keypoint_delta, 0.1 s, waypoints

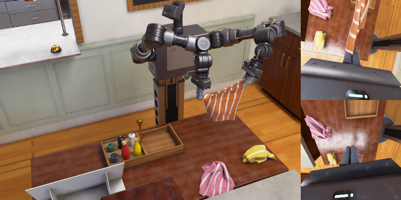R 218 947 1364, -6 100 -7, -48 4 88, 3. L 468 936 1450, -45 88 -15, -33 -1 95, 2. Base. Camera 1272, -3 57 82, 100 4 0

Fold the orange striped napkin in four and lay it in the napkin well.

R514514514478492471466492473 L500501500498499504501500495 B500500501
